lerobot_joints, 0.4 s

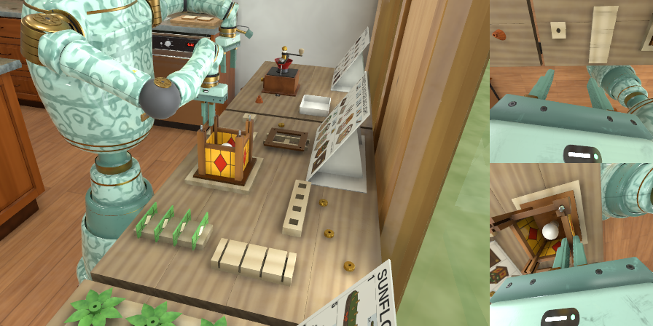R joints 76 10 -83 106 115 -122 45, 359 17 980, -1 -1 -100, -100 0 1, 9. L joints 97 94 -93 133 123 -108 -121, 305 401 1041, 2 1 -100, -24 -97 -1, 64. Torso joints 375. Base. Camera 736 -993 1468, -21 83 -51, 97 26 3
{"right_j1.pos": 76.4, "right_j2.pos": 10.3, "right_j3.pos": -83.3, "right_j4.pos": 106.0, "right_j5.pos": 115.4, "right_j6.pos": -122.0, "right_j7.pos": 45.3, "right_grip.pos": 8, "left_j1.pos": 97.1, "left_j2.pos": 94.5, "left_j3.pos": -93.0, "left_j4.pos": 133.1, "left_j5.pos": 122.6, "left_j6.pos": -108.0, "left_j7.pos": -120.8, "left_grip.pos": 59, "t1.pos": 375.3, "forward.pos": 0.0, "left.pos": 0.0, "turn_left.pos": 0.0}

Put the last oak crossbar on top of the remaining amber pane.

{"right_j1.pos": 75.6, "right_j2.pos": 10.5, "right_j3.pos": -83.3, "right_j4.pos": 106.1, "right_j5.pos": 114.4, "right_j6.pos": -121.7, "right_j7.pos": 44.9, "right_grip.pos": 0, "left_j1.pos": 97.1, "left_j2.pos": 94.4, "left_j3.pos": -93.0, "left_j4.pos": 133.1, "left_j5.pos": 122.6, "left_j6.pos": -108.0, "left_j7.pos": -120.8, "left_grip.pos": 59, "t1.pos": 375.3, "forward.pos": 0.0, "left.pos": 0.0, "turn_left.pos": 0.0}
